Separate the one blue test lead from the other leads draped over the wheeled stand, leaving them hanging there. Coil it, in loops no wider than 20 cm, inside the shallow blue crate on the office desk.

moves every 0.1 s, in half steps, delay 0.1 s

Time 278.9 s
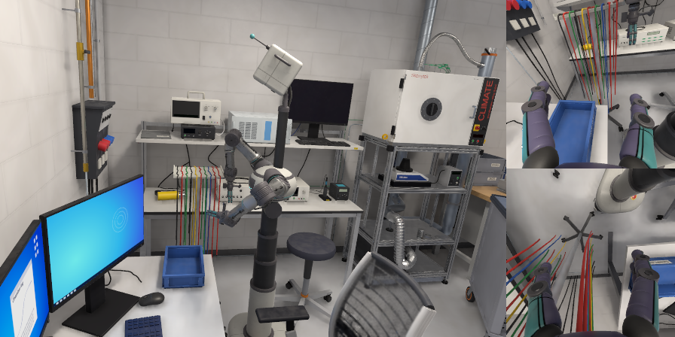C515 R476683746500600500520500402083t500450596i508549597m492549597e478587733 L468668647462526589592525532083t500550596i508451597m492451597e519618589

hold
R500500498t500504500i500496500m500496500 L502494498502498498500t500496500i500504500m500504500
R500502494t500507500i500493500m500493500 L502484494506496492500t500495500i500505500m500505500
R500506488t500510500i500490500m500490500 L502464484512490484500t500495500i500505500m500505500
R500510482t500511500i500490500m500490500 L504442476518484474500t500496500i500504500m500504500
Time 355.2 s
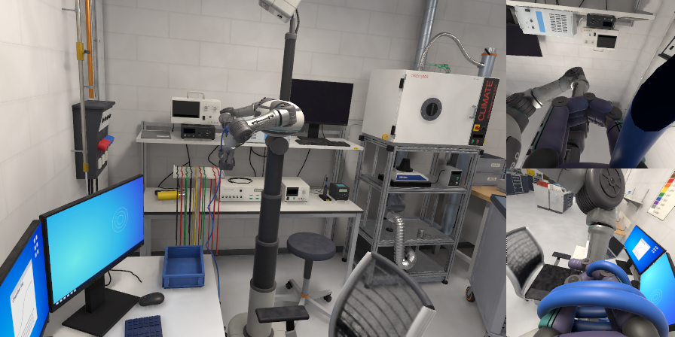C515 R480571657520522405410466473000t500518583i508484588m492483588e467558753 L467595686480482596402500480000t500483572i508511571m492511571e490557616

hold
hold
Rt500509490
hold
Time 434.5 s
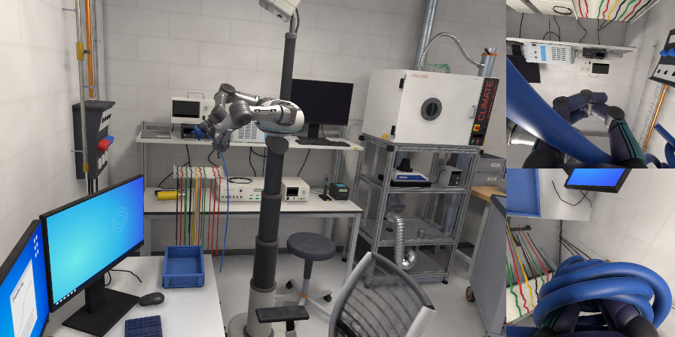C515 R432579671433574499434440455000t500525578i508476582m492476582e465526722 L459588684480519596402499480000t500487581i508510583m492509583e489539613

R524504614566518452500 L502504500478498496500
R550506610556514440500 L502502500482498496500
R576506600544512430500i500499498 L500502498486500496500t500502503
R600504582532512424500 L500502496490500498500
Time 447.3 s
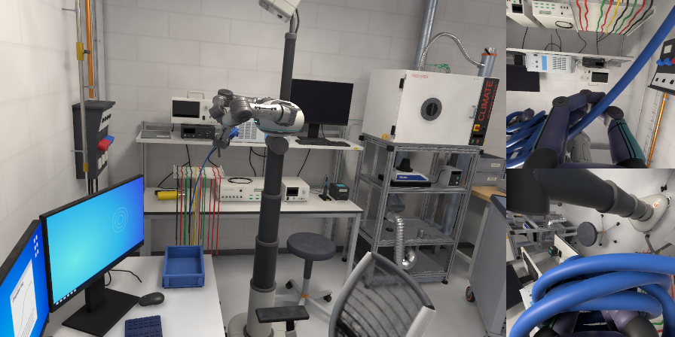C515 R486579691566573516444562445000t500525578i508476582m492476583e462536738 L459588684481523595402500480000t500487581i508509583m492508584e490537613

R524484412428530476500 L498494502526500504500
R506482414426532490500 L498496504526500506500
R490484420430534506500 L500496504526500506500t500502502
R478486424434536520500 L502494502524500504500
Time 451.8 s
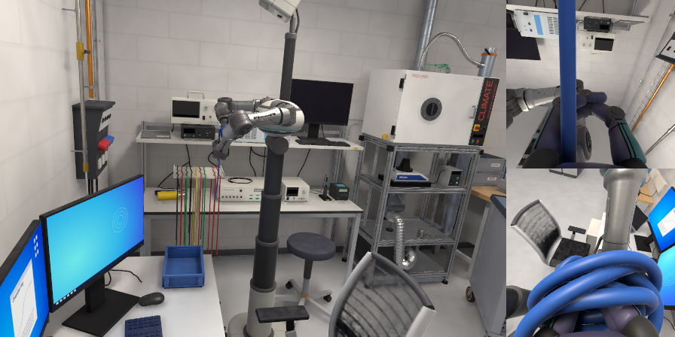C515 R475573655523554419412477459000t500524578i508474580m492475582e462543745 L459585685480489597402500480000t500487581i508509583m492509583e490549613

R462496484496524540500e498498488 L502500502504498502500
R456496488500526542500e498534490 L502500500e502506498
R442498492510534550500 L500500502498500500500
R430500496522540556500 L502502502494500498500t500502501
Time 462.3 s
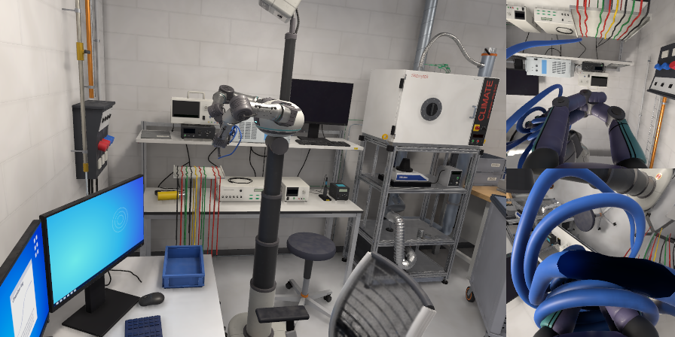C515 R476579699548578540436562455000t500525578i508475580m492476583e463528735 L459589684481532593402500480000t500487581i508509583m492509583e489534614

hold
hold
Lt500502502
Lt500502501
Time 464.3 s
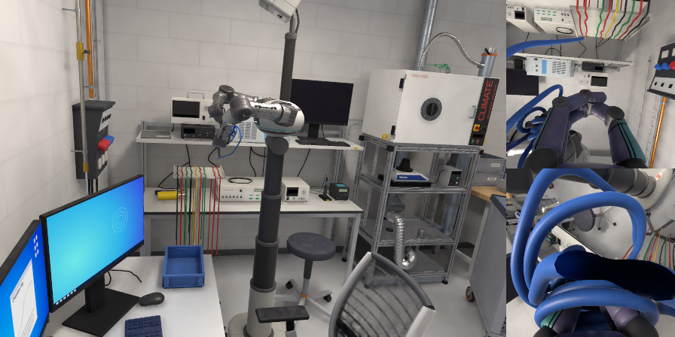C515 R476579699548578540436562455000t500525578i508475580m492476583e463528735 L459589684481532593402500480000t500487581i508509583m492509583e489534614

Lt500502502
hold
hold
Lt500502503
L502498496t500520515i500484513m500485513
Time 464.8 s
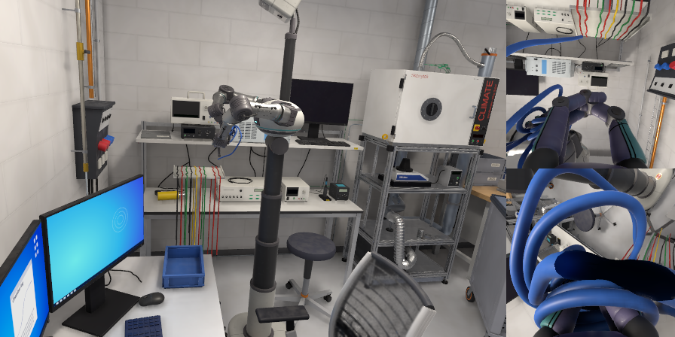C515 R476579699548578540436562455000t500525579i508475580m492476583e463528735 L459589684481532593402500480000t500487581i508509583m492509583e489534614

L504496484498498502500t500524515i500480514m500481514
L506496474496496504500t500526513i500478512m500478512
L508496466496494504500t500526509i500478506m500478505
R498498502502504504500 L508494460496494504500t500523505i500479503m500478503
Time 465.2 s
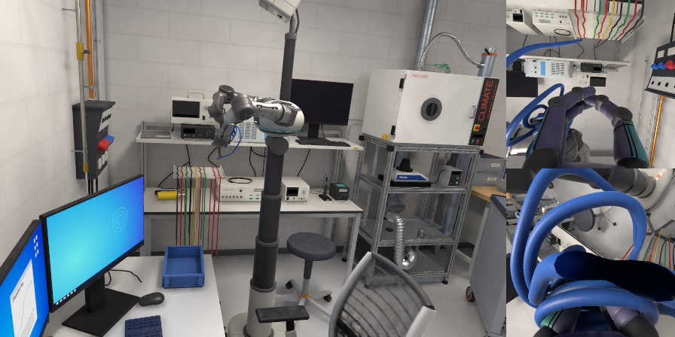C515 R476579699548578540436562455000t500525578i508475580m492476583e463528735 L460588680478533592403498478000t500503593i508495595m492496595e491533611

R492498502504514510500 L508492454494492506500t500517502i500484501m500483501
R488498502508522516500 L506490452492490506500t500513500i500487500m500487500
R484498502510530522500 L506490450492490506500t500513500i500487500m500488500
R482498504512534526500 L506488450492490508500t500512499i500488500m500488500
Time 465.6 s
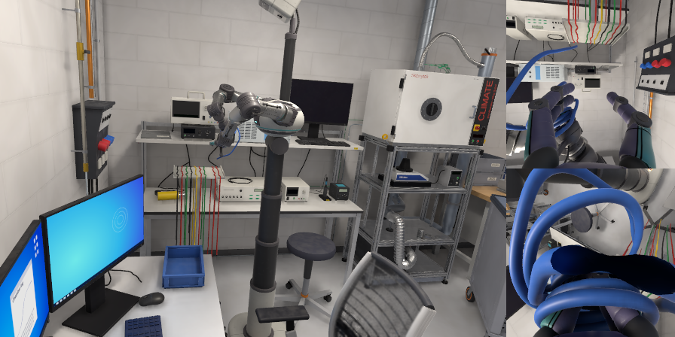C515 R474579700544581537423556470000t500525579i508475580m492476583e463526736 L462586668470537588405492471042t500527597i508474597m492474597e499529603

R480498502512538528500 L504488450492490508500t500512499i500488500m500488500
R476498500512544528500 L502488452492490508500t500512500i500488500m500488500
R474500500512550530500 L500486454492488508500t500512500i500488500m500488500
R474502500512554532500 L496484456490488508500t500508500
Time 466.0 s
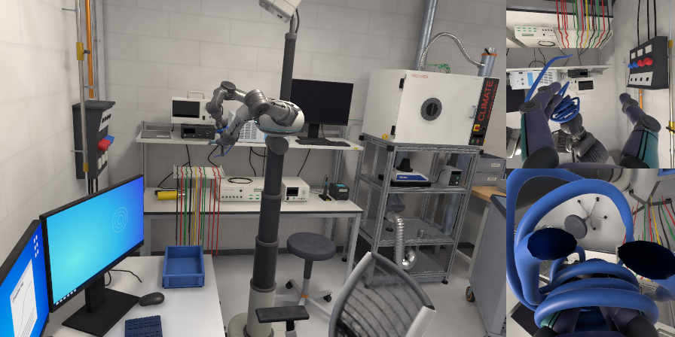C515 R469579700538586533409541498000t500525578i508475580m492476583e464523737 L462584658462540583408485465067t500540596i508461597m492461597e505526598

R472502496510558534500 L494482458490488508500
R470502494510562534500 L494482462490488508500
R470504492508566534500 L492482466490488508500
R468506488506570534500 L488482470490488508500
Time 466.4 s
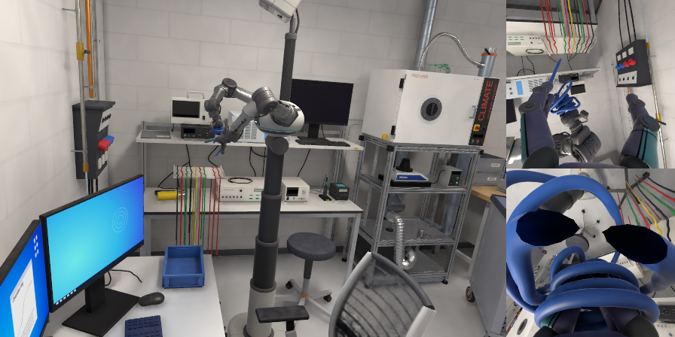C515 R462579699528593525411516543000t500525579i508475580m492476583e466519737 L460580649452543576413476458080t500546596i508455597m492455597e513523594

R466510484506572532500 L486482476492488506500
R466512482504576530500 L484480480492490506500
R466512480500578530500 L484480484492490508500
R466512476496578528500 L482482488492490508500
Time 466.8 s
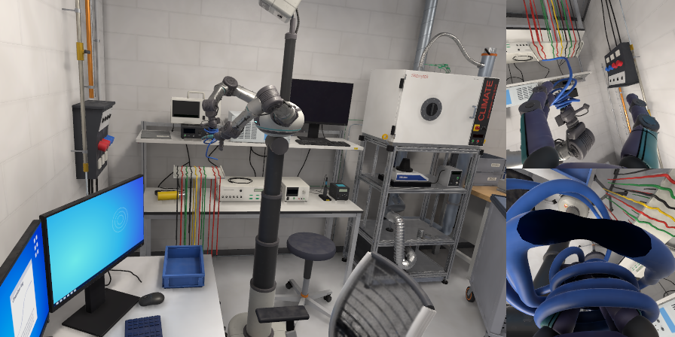C515 R455582695517597515447496584000t500524579i508474580m492476582e467517735 L457576644443546569418469452080t500546596i508455597m492455597e517521593

R468516472494580526500e504492476 L482482492492490506500
R468518470492582524500e504492470 L482482494492490506500
R466520468490582522500 L484484496494492506500
R468522464488580518500 L486486498494492506500
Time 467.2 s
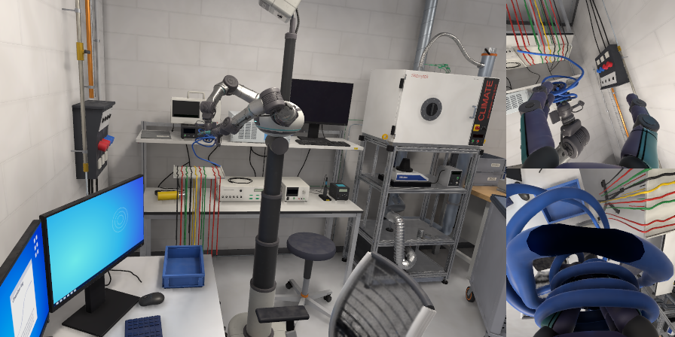C515 R446587687502600503514497599000t500524579i508474580m492476582e467515728 L452572642435546561424461448080t500546596i508455597m492455597e520523590

R468522462484578516500 L486488500496494504500
R468522460482578516500 L490490500496496502500
R470524458480576512500 L494492500498496502500
R472526456478574510500 L498496500
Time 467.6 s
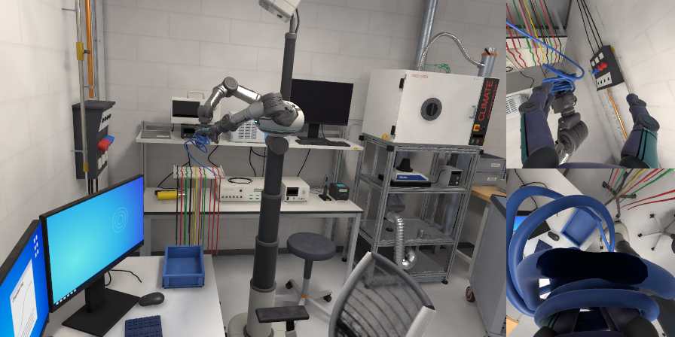C515 R439591679491599494561510579000t500524579i508474580m492476582e467517723 L450570642432547557426458447080t500546596i508455597m492455597e521526589

R474526456478570508500
R474526456478566506500
R476524458476562504500
R478524458476558504500 L500500502
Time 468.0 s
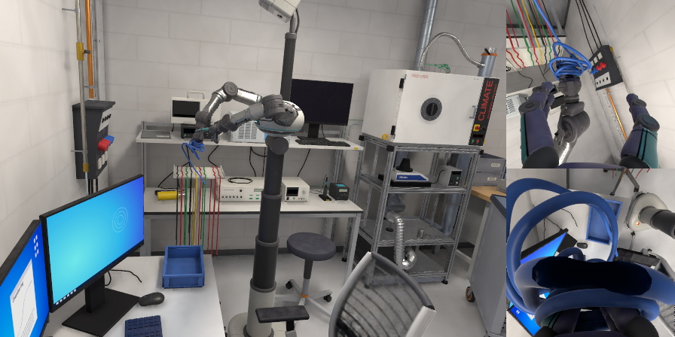C515 R432598668479596483592525529000t500524579i508474579m492477583e468525712 L450570641432546557427458446080t500546596i508455597m492455597e521528589

R478524460476554502500
R480522462478548502500i500502502e500544476
R484520464480542500500e502542482
R486518470480536500500
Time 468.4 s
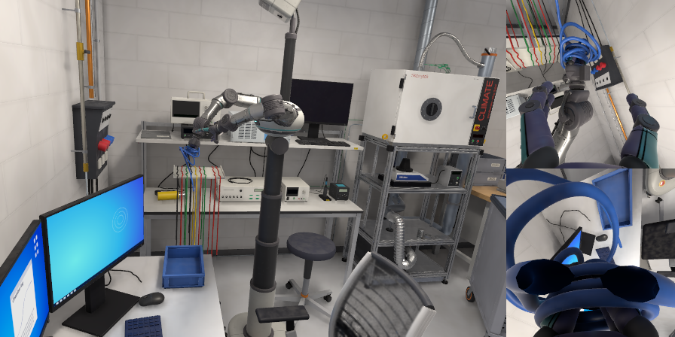C515 R428603660472593478596528493000t500524579i508474579m492477583e469531707 L449570642432546557427458446080t500546596i508455597m492455597e521528589

R488516474484530500500
R492512480488524500500
R496504490494512500500i500502503
R500500498
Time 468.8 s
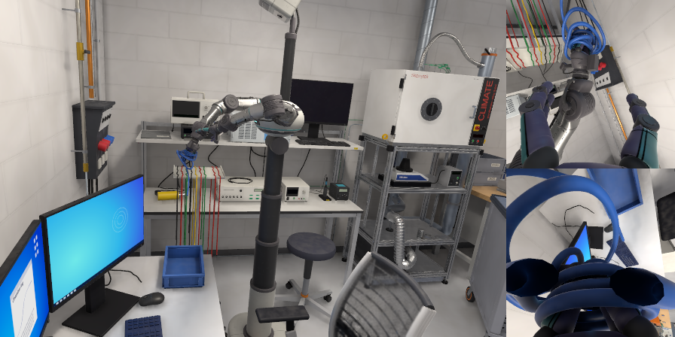C515 R426606655467591474592525470000t500525579i508474579m492477583e470538703 L449570642432546557427458446080t500546596i508455597m492455597e521528589

R500500502500500500500
hold
Ri500502502
R502498500
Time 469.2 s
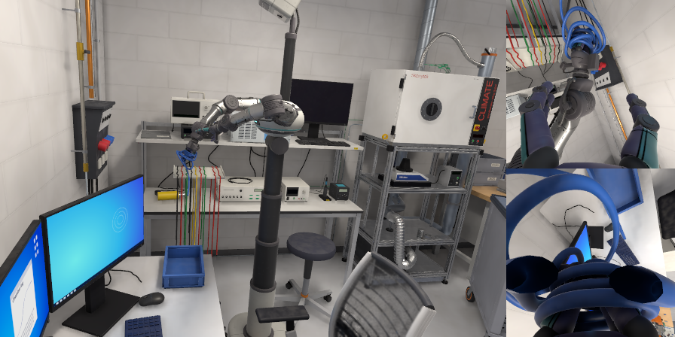C515 R426606655467591474592525470000t500524579i508474579m492477583e470539703 L449570642432546557427458446080t500546596i508455597m492455597e521528589

hold
hold
hold
Ri500502503
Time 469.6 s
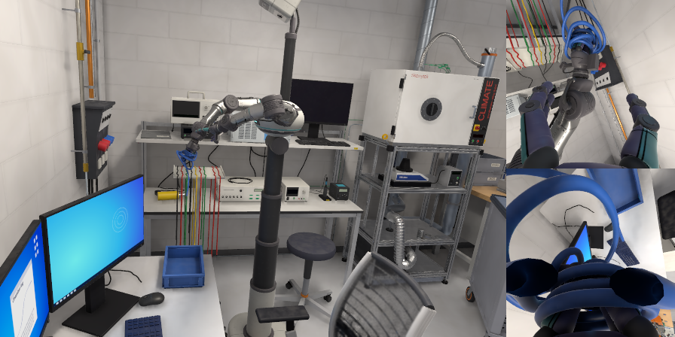C515 R426606655467591474592525470000t500525579i508474579m492477583e470539703 L449570642432546557427458446080t500546596i508455597m492455597e521528589

hold
hold
Ri500502502
hold
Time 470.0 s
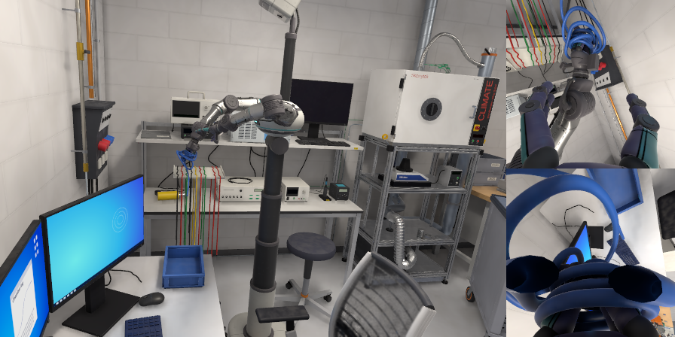C515 R426606655467591474592525470000t500524579i508474579m492477583e470539703 L449570642432546557427458446080t500546596i508455597m492455597e521528589

hold
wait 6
R500502500 L500502500
R500510500e496514506 L500510500e500510500
R502516500e496520506 L502518500e502518500
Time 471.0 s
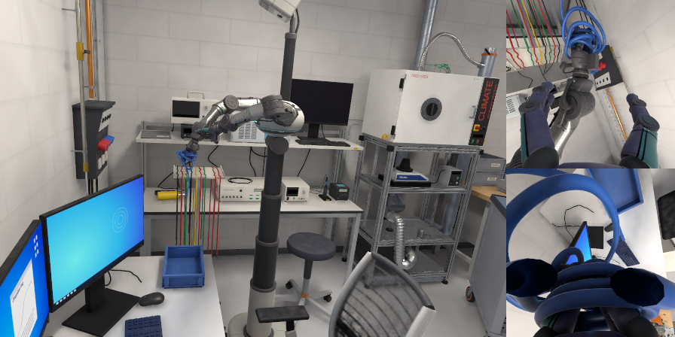C515 R426607655467591474592525470000t500524579i508474579m492477583e470539703 L449571642432546557427458446080t500546596i508455597m492455597e521528589

R502522500e500524502 L502522502e502524500
R500526500e500528500 L500528502e500530500
R500532500e500534500 L500534500e500536500
R500540500e500540500 L502540500e500542500
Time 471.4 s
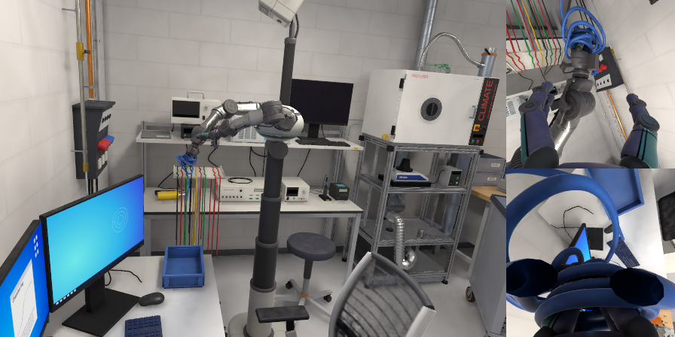C515 R426614655467591474592525470000t500525579i508474579m492477583e470547704 L449578642432546557427458446080t500546596i508455597m492455597e521535589

R500546500e500546498 L502546500e500548498
R500548500e502548498 L500548502e500554498
R502544502e500544500 L500546500e500548498
R502538502e500538500 L502540500e500540500
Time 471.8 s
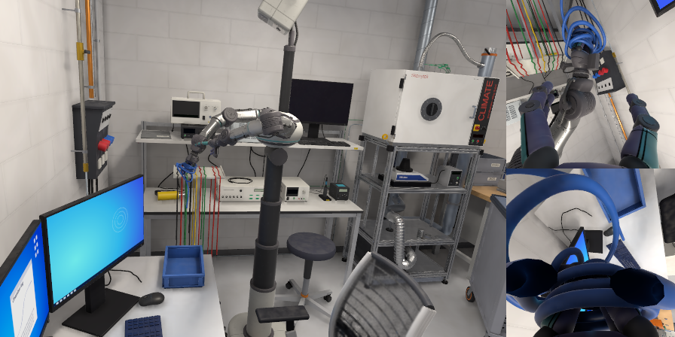C515 R426624655467591474592525470000t500524579i508474579m492477583e470557704 L449588642432546557427458446080t500546596i508455597m492455597e521546588

R500536500e500538500 L502536502e500538500
R500538500e500540500 L500538502e500540500
R500538500e500540500 L500540500e500540500
R502540500e500540500 L500540500e500540500
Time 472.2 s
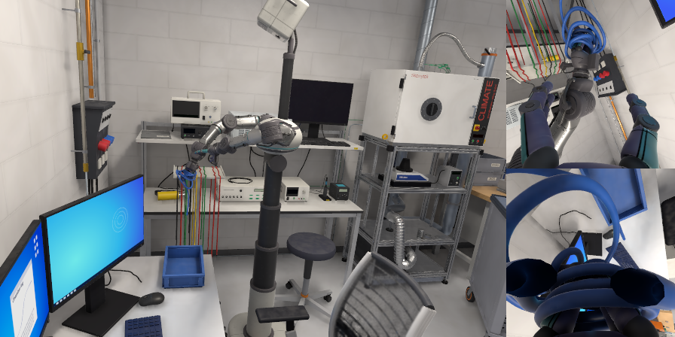C515 R426632655467591474592525470000t500524579i508474579m492477583e470564704 L449596642432546557427458446080t500546596i508455597m492455597e521553588

R502538500e500538500 L502538500e500538500
R500534500i500502503e500536500 L502536500e500538500
R500534500e500534500 L500534500e500538500
R502536500e500536500 L500536500e500538500
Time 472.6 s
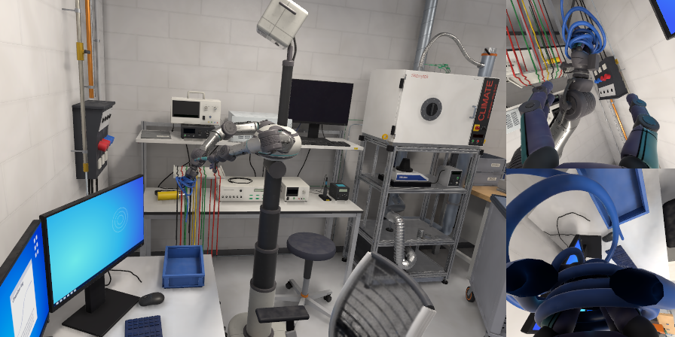C515 R426642655467591474592525470000t500524579i508474579m492477583e470575704 L449606642432546557427458446080t500546596i508455597m492455597e521564588

R500536500i500502502e500536500 L500536502e500536500
R500536502e500536500 L502536502e500536500
R500536502e500536500 L502538500e500538500
R500538500e500538500 L502538500e500540500
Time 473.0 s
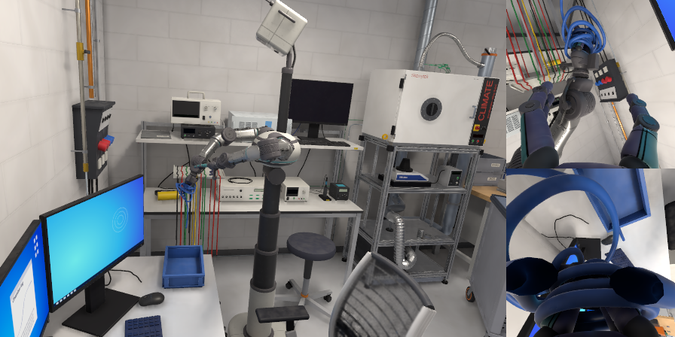C515 R426649655467591474592525470000t500524579i508474579m492477583e470581704 L449613642432546557427458446080t500546596i508455597m492455597e521570589

R502538500e500538500 L500538500e500540500
R502536500i500502503e500538500 L500538500e500538500
R500536500e500538500 L500538502e500538500
R500538502e500538500 L500538502e500538500
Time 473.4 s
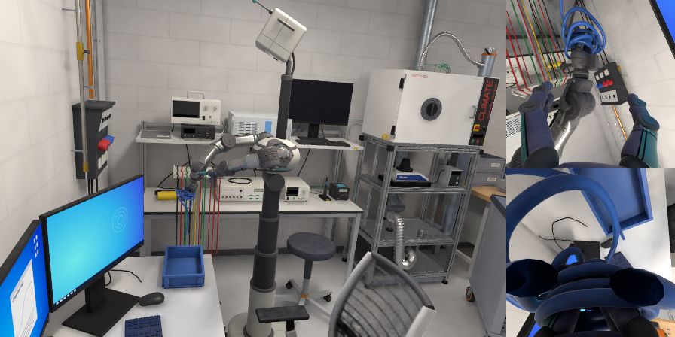C515 R426659655467591474592525470000t500525579i508474579m492477583e470592704 L449623642432546557427458446080t500546596i508455597m492455597e521581588

R500538500i500502502e500538500 L502538500e500538500
R500536500e500538500 L502536500e500538500
R502536500e500536500 L500536500e500538500
R502536500e500536500 L500538500e500538500
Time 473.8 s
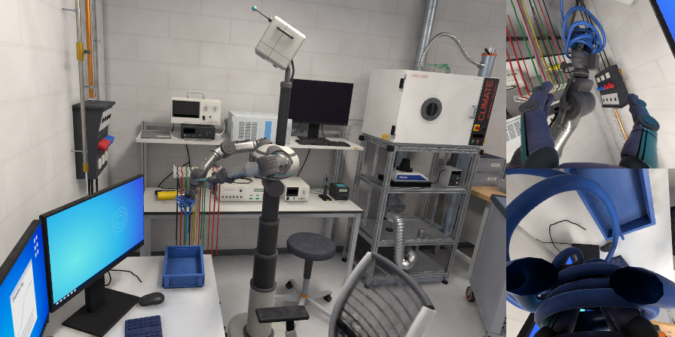C515 R426667655467591474592525470000t500524579i508474579m492477583e470600704 L449631642432546557427458446080t500546596i508455597m492455597e521589588

R500536500e500536500 L502536502e500538500
R500536500e500536500 L502536502e500536500
R500534502e500536500 L500536500e500536500
R500534502e500534500 L500534500e500536500
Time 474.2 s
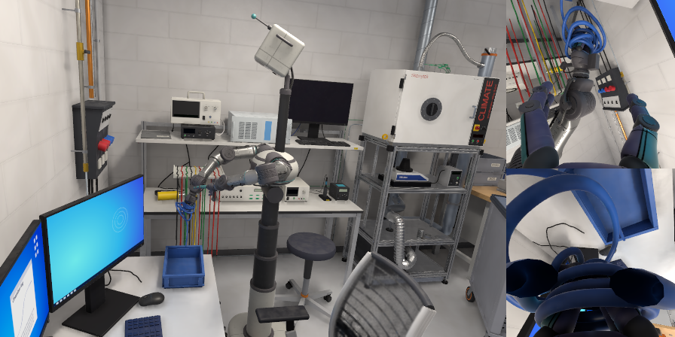C515 R426675655467591474592525470000t500525579i508474579m492477583e470608704 L449639642432546557427458446080t500546596i508455597m492455597e521597588

R500534500e500534500 L500534500e500534500
R502536500e500536500 L502536500e500536500
R502534500e500534500 L502534500e500536500
R500530500e500532500 L500532500e500534500
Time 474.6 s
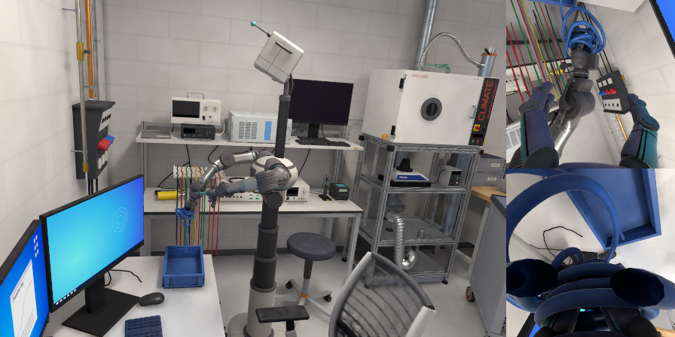C515 R426683655467591474592525470000t500524579i508474579m492477583e470616704 L450647642432546557427458446080t500546596i508455597m492455597e521605588

R500532500e500534500 L500534502e500534500
R500536500e500536500 L500536502e500538500
R500538500e500538500 L500538500e500538500
R500536500e500536500 L502536500e500536500
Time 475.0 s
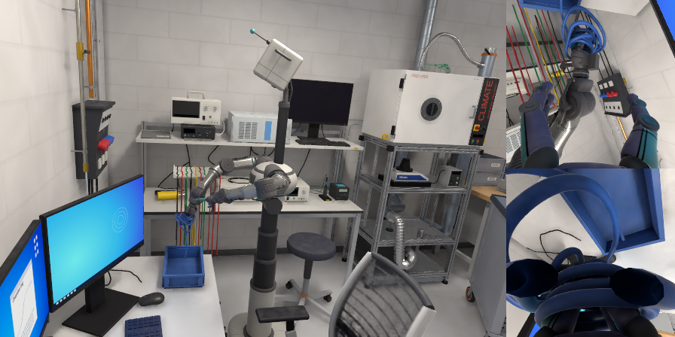C515 R426690655467591474592525470000t500525579i508474579m492477583e470622703 L449654642432546557427458446080t500546596i508455597m492455597e521611588

R502534502e500534500 L502534500e500534500
R502530502e500530500 L500532500e500532500
R500530500e500532500 L500532500e500534500
R500532500e500534500 L500532500e500534500
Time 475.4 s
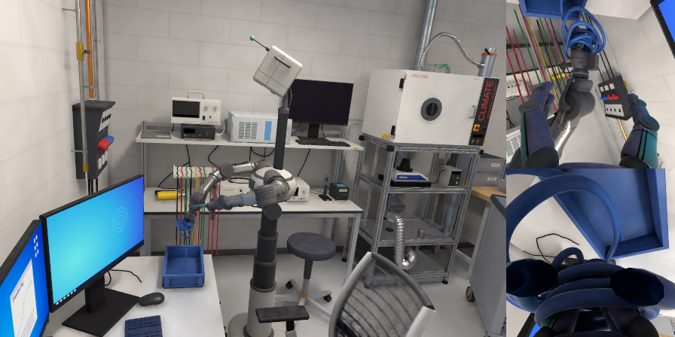C515 R426698655467591474592525470000t500524579i508474579m492477583e470630704 L449662642432546557427458446080t500546596i508455597m492455597e521619588

R500530500e500530500 L502530500e500530502
R500524500e500526502 L502524502e500520504
R502516500e498518502 L500516502e500514504
R502508502 L500510500e498510502
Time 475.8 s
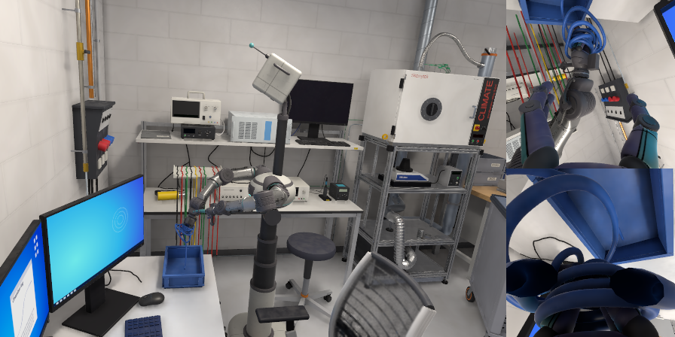C515 R426704655467591474592525470000t500524579i508474579m492477583e470637704 L450668642432546557427458446080t500546596i508455597m492455597e521625589

Le502506498
R500502500
hold
hold
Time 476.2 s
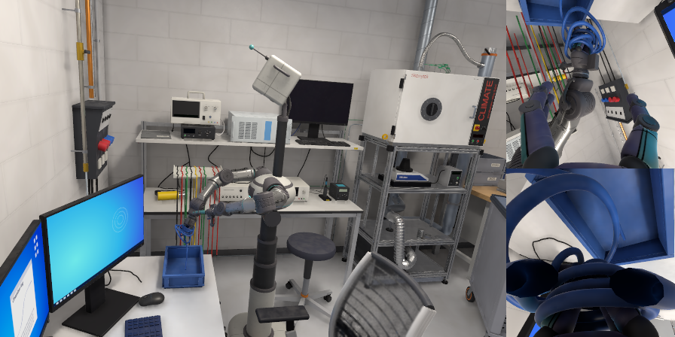C515 R426705655467591474592525470000t500524579i508474579m492477583e470638704 L449669642432546557427458446080t500546596i508455597m492455597e521627589

hold
hold
hold
R500502500 L500504502
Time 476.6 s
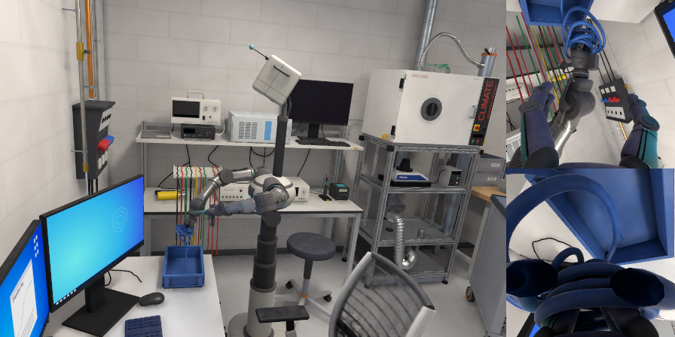C515 R426705655467591474592525470000t500524579i508474579m492477583e470638704 L449669642432546557427458446080t500546596i508455597m492455597e521627589

R500512500e500512500 L500512502e500512500
R502524500e500524500 L502524500e500522502
R502536500e500536500 L502538500e500536500
R500546502e500546500 L500548500e500550498
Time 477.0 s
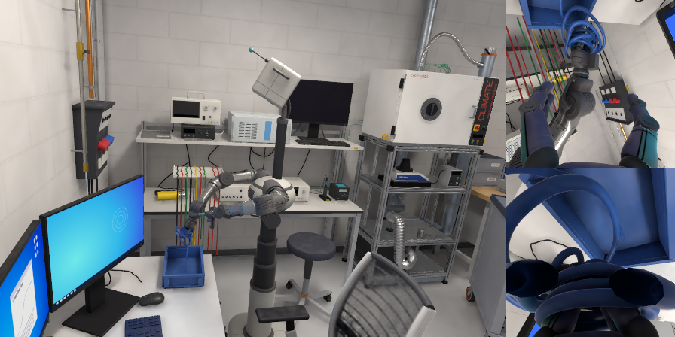C515 R426709655467591474592525470000t500525579i508474579m492477583e470641704 L450673642432546557427458446080t500546596i508455597m492455597e521630589

R500550502e500550498 L500550500e500554498
R500548500e500548498 L500548500e500550498
R500542500e500544498 L500542502e500544498
R502536500e500536500 L502536500e500538500
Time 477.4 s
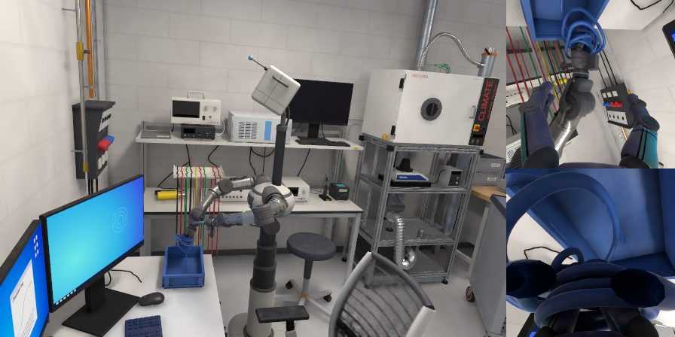C515 R426720655467591474592525470000t500524579i508474579m492477583e470652704 L449684642432546557427458446080t500546596i508455597m492455597e521641589

R500532500e500534500 L502532500e502534500
R500534500e500536500 L500534500e500536500
R500534500i500502503e500534500 L500536500e500536500
R500536500e500536500 L500538500e500538500
